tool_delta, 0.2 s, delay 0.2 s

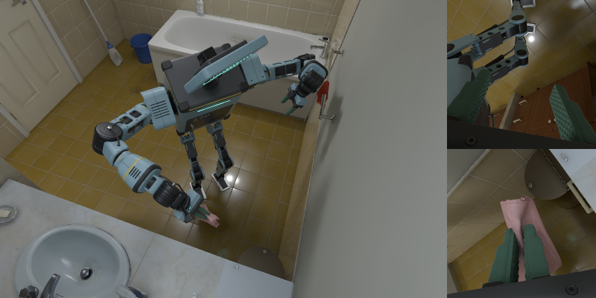R -67 975 366, 59 80 -5, -58 38 -73, 8. L 321 954 927, -40 91 9, 16 16 -97, 66. Camera 2039, 0 82 57, 100 0 0

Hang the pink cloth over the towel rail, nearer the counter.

R524400501515499504496 L463539520493472520500
